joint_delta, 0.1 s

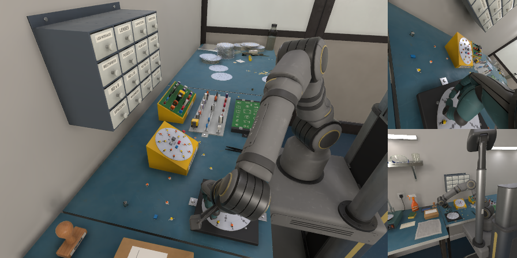R joints -29 28 38 100 -44 87 144, 329 270 25, 0 0 -100, 46 -89 0, 0, tips 15 28 91, 16 44 92, 6 36 59. Torso joints 367. Base. Camera 300 583 488, 18 -80 -58, -97 -22 1

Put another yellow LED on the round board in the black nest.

R496512494492504505519500t500502498i500498498m500500500 B500500500
